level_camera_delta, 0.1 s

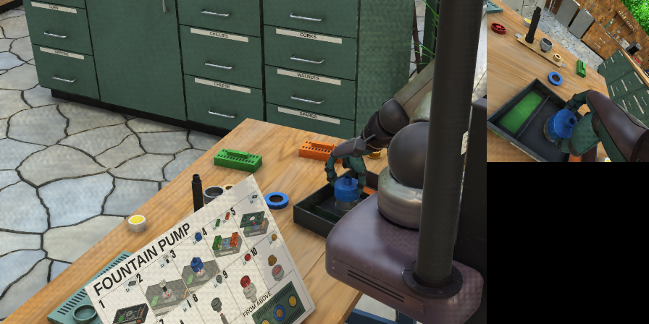R 199 941 1496, 0 100 0, -76 0 65, 51, tips 14 11 124, 23 77 125, 7 77 125, -9 36 64, -20 37 58. Base. Camera 1017, -2 50 86, 100 4 0

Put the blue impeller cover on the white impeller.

R502501500500570500485t503538491i498483496m499482495r500500500l500501500 B500500500
